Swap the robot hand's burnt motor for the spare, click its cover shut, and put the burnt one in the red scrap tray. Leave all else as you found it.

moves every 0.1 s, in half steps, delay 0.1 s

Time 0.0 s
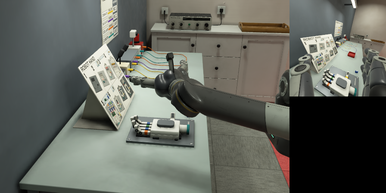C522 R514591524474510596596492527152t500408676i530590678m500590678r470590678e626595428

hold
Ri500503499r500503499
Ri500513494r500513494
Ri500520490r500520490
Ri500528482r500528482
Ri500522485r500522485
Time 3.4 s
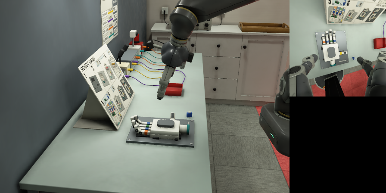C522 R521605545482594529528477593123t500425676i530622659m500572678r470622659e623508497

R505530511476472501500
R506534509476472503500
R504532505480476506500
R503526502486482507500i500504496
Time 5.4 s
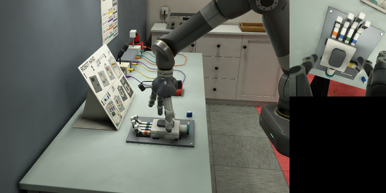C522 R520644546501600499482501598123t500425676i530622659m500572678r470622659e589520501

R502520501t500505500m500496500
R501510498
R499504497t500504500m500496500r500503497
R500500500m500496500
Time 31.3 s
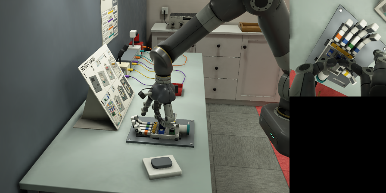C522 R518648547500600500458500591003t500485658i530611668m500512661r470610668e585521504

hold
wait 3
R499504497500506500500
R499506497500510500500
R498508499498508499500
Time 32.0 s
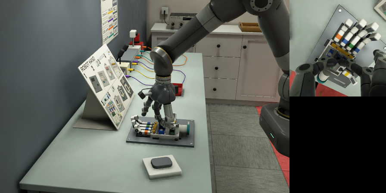C522 R518649547500600500461500592003t500485658i530611668m500512661r470610668e585521504

R500510500
R500512500
R501510498
R500506500
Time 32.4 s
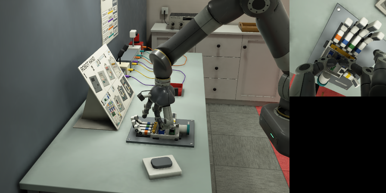C522 R518651546500600499463501593003t500485658i530611668m500512661r470610668e584522504

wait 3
Rt500501499m500498499
Rt500500499m500499500
Rt500498500m500502500
Rt500497500m500503500
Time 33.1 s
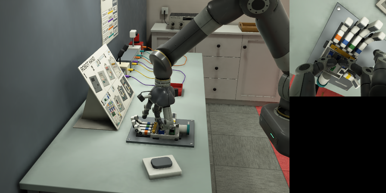C522 R518652546500600499463501593003t500485658i530611668m500511660r470610668e583523504

Rt500495500m500505500
Rt500497500i500505497m500505500r500505497
Ri500506496r500507496
Rt500499500i500505496r500506496
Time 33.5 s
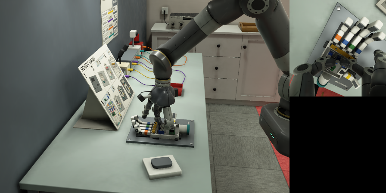C522 R518652546500600499463501593011t500481658i530614666m500516660r470612666e583523504

R500494500i500502498
R502482501i500505496
R502466501i500509493r500503497
R500450500r500506496
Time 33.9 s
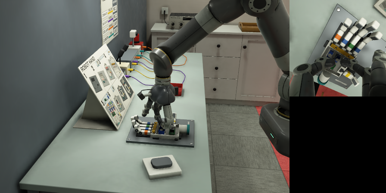C522 R518649547500600499463501593013t500481658i530615665m500517660r470617663e584522504

R498446499r500506495
R500452500i500504496r500505496
R500468500
R500486500i500503497r500502498
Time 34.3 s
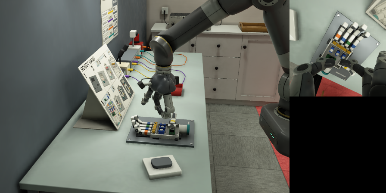C522 R518638547500600499463501593013t500481658i530622660m500517660r470623658e591518505

Ri500505496
hold
Ri500504496
Rt500497503m500503503
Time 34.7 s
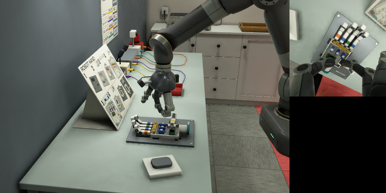C522 R518637547500600499463501593013t500481658i530624657m500517660r470624657e591517505

Rt500482515m500518514
Rt500458522m500545521
Rt500440517m500560515
Rt500446506i500500501m500554504
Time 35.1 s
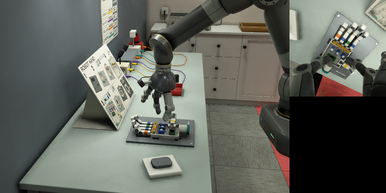C522 R518637547500600499463501593066t500457676i530625656m500546679r470624657e591517505

Rt500461497m500534497
Rm500515497
Rt500491497
hold
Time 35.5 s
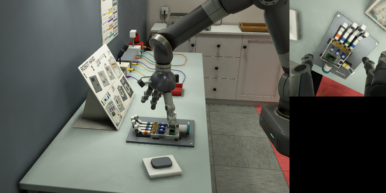C522 R518637547500600499463501593152t500410677i530625657m500589679r470624657e591517505

R500494500502498501500t500507499m500492499
R499482497502492501500t500511499m500489499
R499476483499496504500t500510499m500489499e522488495
R499476458496506509500t500509499m500489500
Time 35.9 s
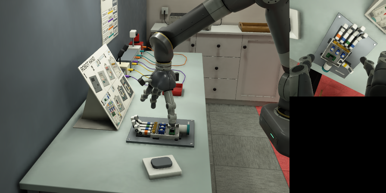C522 R518636546500600500460500592144t500415677i530624658m500582678r470624657e593516506

R500478442495514516500t500508499m500488500
R500480438495516518500t500507500m500487500
R500484438495518518500t500507500m500488500
R498490434493518517500t500507500m500488500
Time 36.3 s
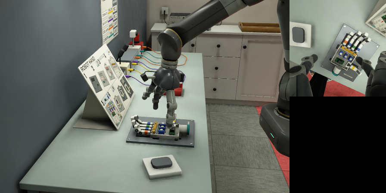C522 R517630533487599497470499595117t500426676i530624658m500566678r470624657e604512505

R498492434495518518500t500507500m500487500
R498494437496516517500t500508500m500488500
R501498436496516517500t500509500m500488500
R498504437497518519500t500509500m500488500
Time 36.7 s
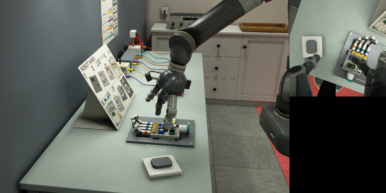C522 R516628519474596496483499599095t500433676i530624658m500552678r470624657e615508507

R500506435498518521500t500510500m500489500
R500510435500518519500t500510500m500495500
R498514434500516519500t500510500m500496500e521506457
R498518434498516521500t500509500e520514437
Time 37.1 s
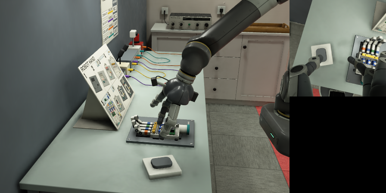C522 R516630505460592500497499600074t500444676i530624658m500541678r470624657e622507505

R500520435500518519500t500511500e521520425
R499522440501516517500t500502500e519526419
R498522448499514516500t500502499i500499501m500494499r500497503
R501518462500510512500t500503500i500501499m500499500r500501500
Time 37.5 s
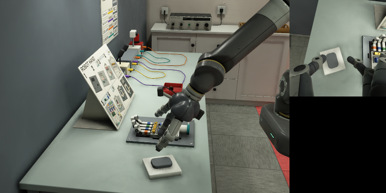C522 R515635491448585506510499599064t500452676i530624658m500540678r470624657e626511489

R500510478500506507500t500505500
Rt500505500r500501499
R499500497t500501500
Rt500502499i500499500m500496499r500497503
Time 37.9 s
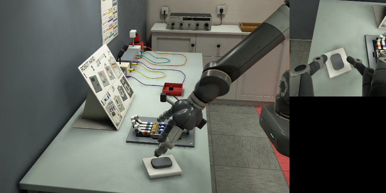C522 R515637487445583508515500599059t500456676i530623659m500538678r470624657e628515480

Rt500503500i500502498m500501500r500501500
Ri500501499m500496500r500498502
Ri500505496m500502500r500501499
Ri500505496m500502500
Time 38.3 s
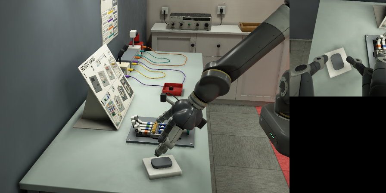C522 R515637487445583508514500599055t500458676i530621661m500536678r470623659e628515480

hold
Ri500501499
Ri500501499
R503510502500496500500
R507528504500488500500
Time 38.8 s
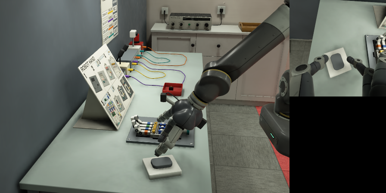C522 R515637487445583508514500599056t500459676i530623658m500539678r470623659e628515480

R507538504500486500500
R507538504500486500500
R508536503499488502500
R508534503499490502500
